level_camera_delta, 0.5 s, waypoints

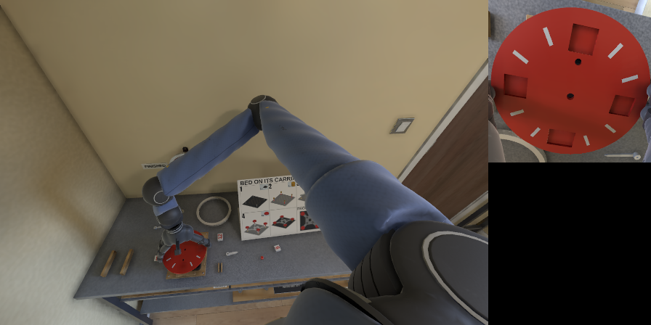R -249 765 347, -1 100 0, -97 0 -22, 152, tips 0 -99 172, 15 99 173, -15 99 172. Base. Camera 839, 0 64 77, 100 0 0

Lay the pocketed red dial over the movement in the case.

R501504500499500499500t500519508i500483507m500488505 B500500500
